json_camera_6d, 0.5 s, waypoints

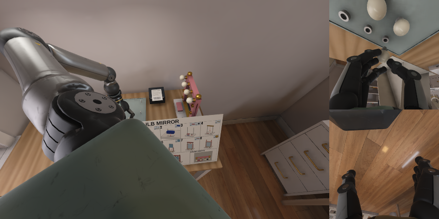R 263 922 700, 8 67 74, 73 -54 42, 126, tips 0 -79 143, 23 77 145, 0 78 144, -23 78 145. L -226 82 779, 24 85 46, 83 -42 36, 17, tips 0 15 143, 23 -15 146, 0 -20 146, -23 1 143. Base. Head 49 53. Camera 1526, 0 -60 -80
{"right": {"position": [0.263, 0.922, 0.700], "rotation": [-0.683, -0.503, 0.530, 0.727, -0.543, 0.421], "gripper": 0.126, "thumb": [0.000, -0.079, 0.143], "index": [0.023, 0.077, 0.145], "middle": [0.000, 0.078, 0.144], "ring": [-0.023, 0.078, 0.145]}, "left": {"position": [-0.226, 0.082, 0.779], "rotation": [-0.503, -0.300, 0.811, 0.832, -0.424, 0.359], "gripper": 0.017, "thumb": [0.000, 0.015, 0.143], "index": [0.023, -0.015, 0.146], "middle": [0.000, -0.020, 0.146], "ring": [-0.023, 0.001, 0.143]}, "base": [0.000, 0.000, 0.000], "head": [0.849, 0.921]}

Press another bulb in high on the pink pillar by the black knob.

{"right": {"position": [0.264, 0.922, 0.700], "rotation": [-0.683, -0.503, 0.530, 0.727, -0.543, 0.420], "gripper": 0.126, "thumb": [0.000, -0.080, 0.143], "index": [0.023, 0.077, 0.145], "middle": [0.000, 0.078, 0.144], "ring": [-0.023, 0.078, 0.145]}, "left": {"position": [-0.226, 0.087, 0.789], "rotation": [-0.502, -0.269, 0.822, 0.832, -0.410, 0.374], "gripper": 0.002, "thumb": [0.000, 0.004, 0.139], "index": [0.023, -0.004, 0.142], "middle": [0.000, -0.011, 0.144], "ring": [-0.023, 0.001, 0.143]}, "base": [0.000, 0.000, 0.000], "head": [0.847, 0.921]}
